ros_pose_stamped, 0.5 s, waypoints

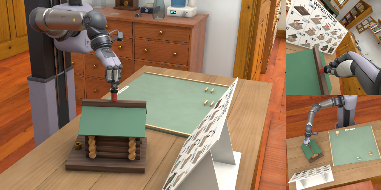R 525 -565 247, 0 0 -100, 80 -60 0, 0, tips 12 34 105, 20 41 105, 5 42 105, -8 34 54. Base. Camera 985 -1490 643, -34 86 -38, 93 38 2
pose: {position: {x: 0.5251, y: -0.5650, z: 0.2467}, orientation: {x: -0.895, y: -0.446, z: -0.001, w: 0.001}}
gripper: {position: 0.0000}
thumb: {thumb_x: 0.0123, thumb_y: 0.0344, thumb_z: 0.1048}
index: {index_x: 0.0199, index_y: 0.0411, index_z: 0.1053}
middle: {middle_x: 0.0051, middle_y: 0.0418, middle_z: 0.1052}
ring: {ring_x: -0.0083, ring_y: 0.0339, ring_z: 0.0536}
base: {forward: 0.0000, left: 0.0000, turn_left: 0.000}

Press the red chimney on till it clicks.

pose: {position: {x: 0.5242, y: -0.5646, z: 0.2386}, orientation: {x: -0.895, y: -0.446, z: 0.004, w: 0.001}}
thumb: {thumb_x: 0.0132, thumb_y: 0.0422, thumb_z: 0.1018}
index: {index_x: 0.0189, index_y: 0.0351, index_z: 0.1032}
middle: {middle_x: 0.0050, middle_y: 0.0373, middle_z: 0.1037}
ring: {ring_x: -0.0083, ring_y: 0.0349, ring_z: 0.0515}
